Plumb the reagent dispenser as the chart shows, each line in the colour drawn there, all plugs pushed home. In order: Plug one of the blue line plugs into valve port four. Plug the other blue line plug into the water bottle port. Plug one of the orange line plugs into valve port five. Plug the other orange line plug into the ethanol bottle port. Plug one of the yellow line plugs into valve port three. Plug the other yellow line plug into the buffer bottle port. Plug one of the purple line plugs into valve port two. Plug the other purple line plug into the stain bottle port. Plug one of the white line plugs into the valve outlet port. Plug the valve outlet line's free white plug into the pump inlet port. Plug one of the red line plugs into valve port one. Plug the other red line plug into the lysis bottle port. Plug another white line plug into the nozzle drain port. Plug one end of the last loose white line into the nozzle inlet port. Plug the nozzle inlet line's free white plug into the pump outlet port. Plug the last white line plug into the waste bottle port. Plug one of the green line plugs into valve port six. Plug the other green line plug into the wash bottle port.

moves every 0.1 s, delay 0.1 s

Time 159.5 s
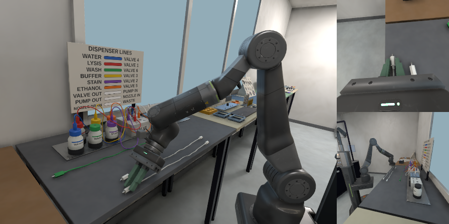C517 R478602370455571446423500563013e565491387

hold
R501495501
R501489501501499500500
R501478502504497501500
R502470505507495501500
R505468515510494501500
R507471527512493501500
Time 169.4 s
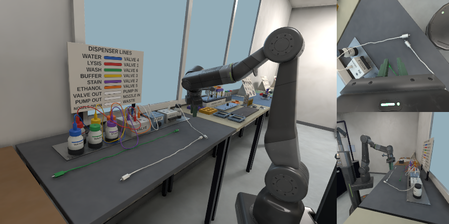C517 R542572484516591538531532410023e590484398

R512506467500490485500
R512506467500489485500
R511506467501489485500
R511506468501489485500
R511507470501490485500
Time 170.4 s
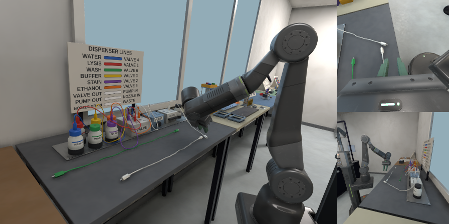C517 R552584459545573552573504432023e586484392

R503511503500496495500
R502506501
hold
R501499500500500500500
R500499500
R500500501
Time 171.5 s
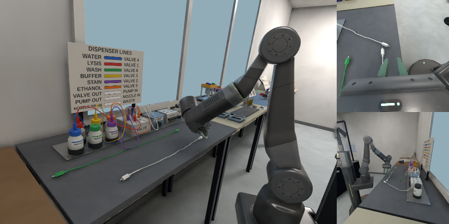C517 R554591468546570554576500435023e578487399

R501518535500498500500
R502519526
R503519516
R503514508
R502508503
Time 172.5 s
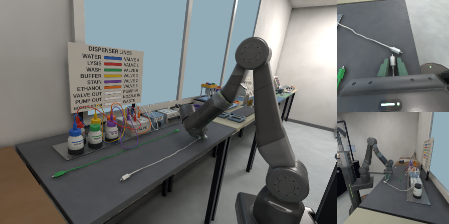C517 R555602483545571555578500437023e571492409

hold
hold
hold
hold
hold
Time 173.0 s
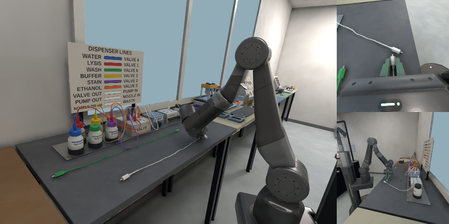C517 R555602483545570556578500437014e571492409

hold
R501499499500500501500
R501496499
R501491499499501502500
R500483500499504505500
R500476500499506508500
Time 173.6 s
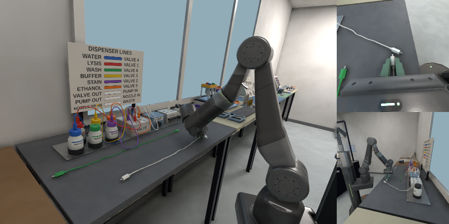C517 R555600483544572554577502436013e574490407

R499472501499508511500
R497472504498510514500
R492475508498511515500
R488479512498511515500
R484482515499511515500
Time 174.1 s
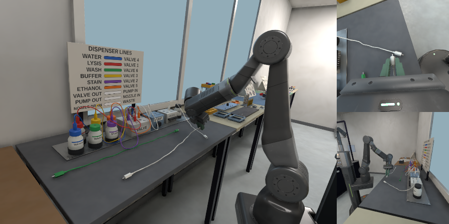C517 R552586485534582546563517424013e584486403

R483484517499511515500
R482484518498510515500
R482484518498510515500
R482484517498511515500
R482485517498511515500
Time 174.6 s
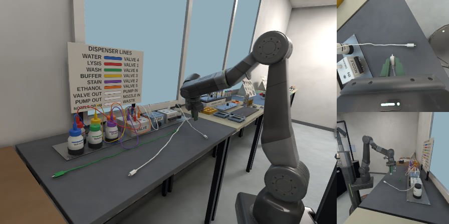C517 R543578495518591538540529413013e583487407

R482485518499511515500
R482485518499511516500
R481484517498510516500
R482484517498510515500
R482484517498511515500
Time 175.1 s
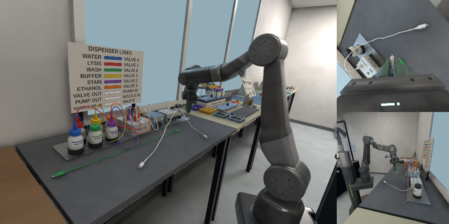C517 R533570505499594534513534407013e582489412

R482484517498511515500
R482484517499511516500
R482485517499511516500
R482486517498511515500
R481489518498510515500
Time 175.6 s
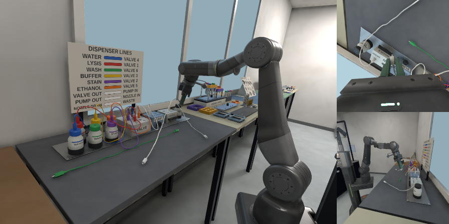C517 R524562515479592534484531406013e581491417

R481493519499510516500
R482497520499511516500
R481499521498511515500
R481501521498511515500
R481502521499511516500
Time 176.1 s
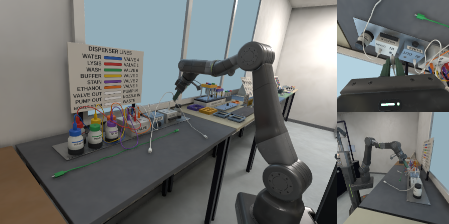C517 R514560527462585537458520411013e578495425

R482504520499510516500
R484510517498510515500
R486517514498510513500
R489524510499508511500
R491528507500505508500
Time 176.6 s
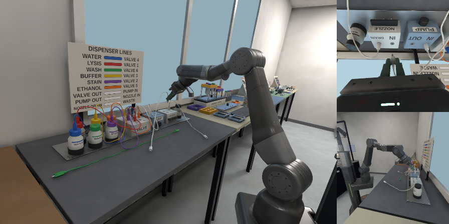C517 R505566537448574544439504421013e574499431

R493526506500503504500
R494520504
R496511503
R497504501
R499500500
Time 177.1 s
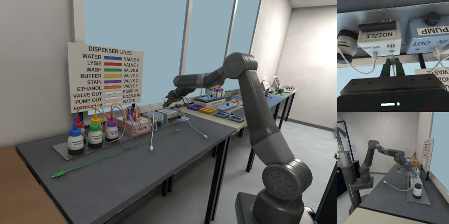C517 R501577540446571546436501423013e571503435

hold
hold
R501501499500500501500
R501503499
R502505500
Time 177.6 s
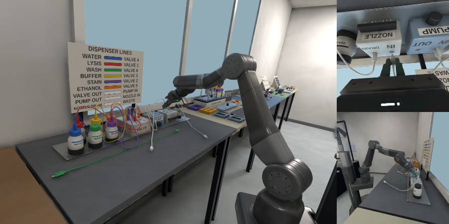C517 R501579541446570546436500423013e571503435

R502507499499500499500
R501510499
R501512499499500499500
R500513499498500498500
R500515499
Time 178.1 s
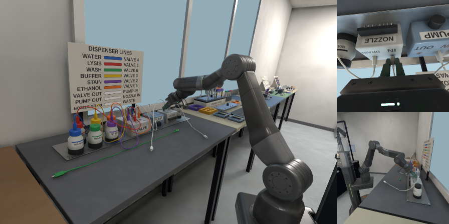C517 R501581541446571546436500423013e570504437

hold
R500512499
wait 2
R500506499499500499500
R501501499500500500510
R501500499
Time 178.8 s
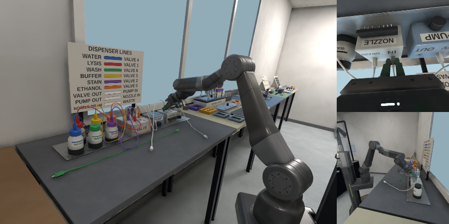C517 R501582541445570546436500423013e570504436

hold
hold
hold
hold
R501498498
R504495496
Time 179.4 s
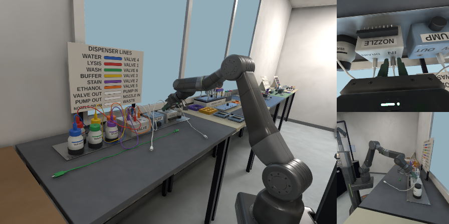C517 R501582541446571545436500423023e570504437

R508490493499500499500
R514482488497501498500
R520476484494503497500
R526470479491505496500
R529468475488505494500
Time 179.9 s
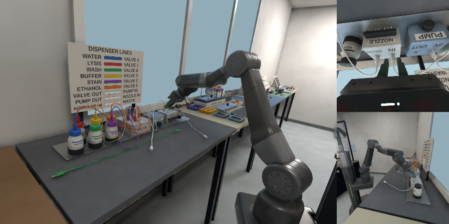C517 R508574535449575542433497425023e576498430

R526472471486506492500
R520478467485507492500
R511486462485507492500
R504493457484507491500
R498499454484507491500
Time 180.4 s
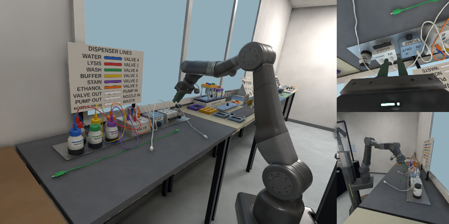C517 R518563518464590526424488436023e580492421

R495502453484507491500
R495503452484507492500
R495503452484507492500
R495503451484507492500
R493504452484507492500
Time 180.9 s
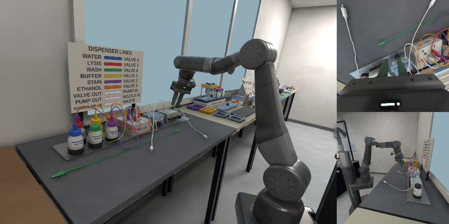C517 R515564494480598502414483451023e577491416

R491506455484507492500
R487510457484507492500
R483515460484507491500
R480518462484507492500
R479519463484507492500
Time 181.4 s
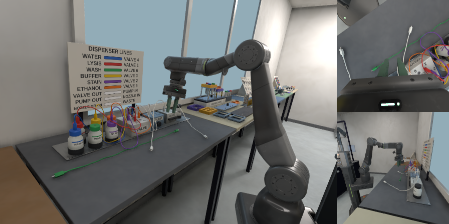C517 R507570471493596475406485468023e569495416

R479519463484507492500
R478520463484507492500
R479520464484507492500
R481522466484507493500
R484524470485507493500
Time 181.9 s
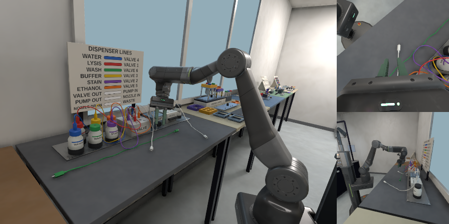C517 R495581452501585448402491485023e556503420

R490525475486506493500
R494525481488505494500
R499520488491504496500
R501514493494503497500
R501506497
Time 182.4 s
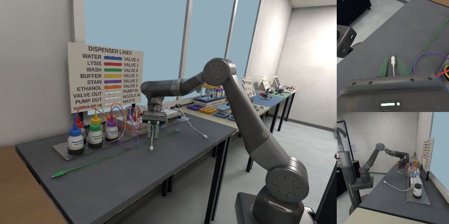C517 R490593442503572430400500495023e549510425

hold
hold
hold
R501504498
R501509496
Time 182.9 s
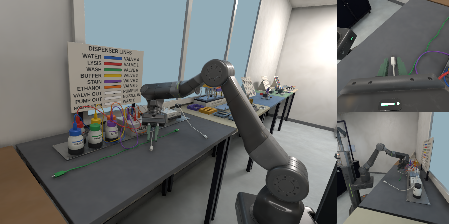C517 R490595442503571429400500496023e549511425

R501514494
R501515494500501500500
R501512495
R501507497
hold
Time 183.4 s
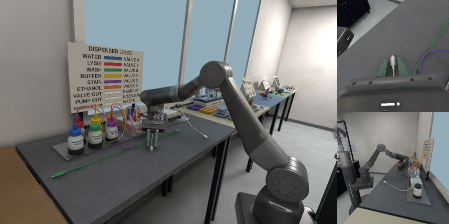C517 R490602440502571429400500497023e547512425

R501501499
R501500499500500500476
hold
hold
hold
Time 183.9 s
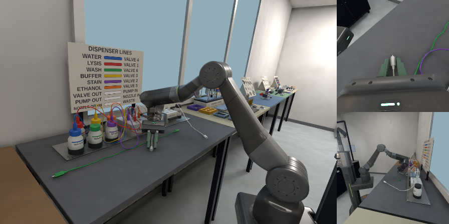C517 R490602440502571429400500497014e547512425

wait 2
R501498500
R501495500501499501500
R500489499503499502500
R500480499506498503500
R501471501509497504500
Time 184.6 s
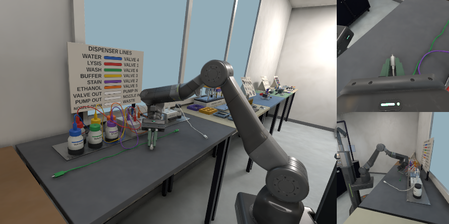C517 R490598440502574432400498495013e549509423

R501467507512495505500
R501466513514494507500
R500469521516493508500
R501473528517493508500
R501476533517493507500
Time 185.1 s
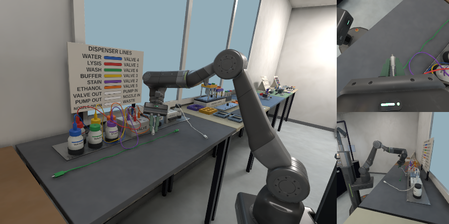C517 R490582449499589454402490483013e557501416

R501477534516494507500
R501477534516494508500
R501477534517493508500
R501477533517493508500
R500478533517494508500
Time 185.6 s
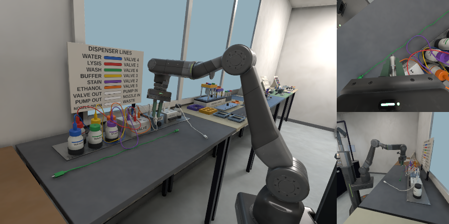C517 R491570468490598482407485467013e563497414

R500478534517494508500
R501479534516493507500
R501483535516493507500
R500487537517494508500
R501493538517494508500
